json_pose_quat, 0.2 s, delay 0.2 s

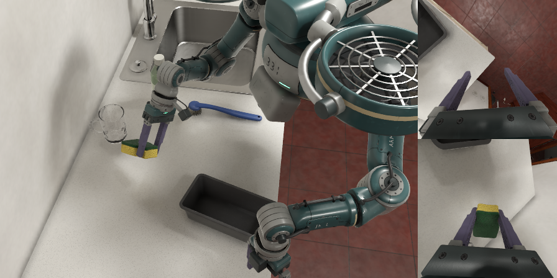R 403 -193 128, 47 14 -87, 87 10 49, 46. L 397 295 157, 0 0 -100, 0 100 0, 80. Camera 779 620 1144, -39 -55 -74, -81 58 0
{"right": {"position": [0.403, -0.193, 0.128], "rotation": [0.135, 0.636, 0.728, 0.217], "gripper": 0.046}, "left": {"position": [0.397, 0.295, 0.157], "rotation": [0.000, 0.000, -1.000, 0.000], "gripper": 0.080}}

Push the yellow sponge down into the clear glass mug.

{"right": {"position": [0.405, -0.228, 0.148], "rotation": [0.136, 0.712, 0.615, 0.310], "gripper": 0.045}}
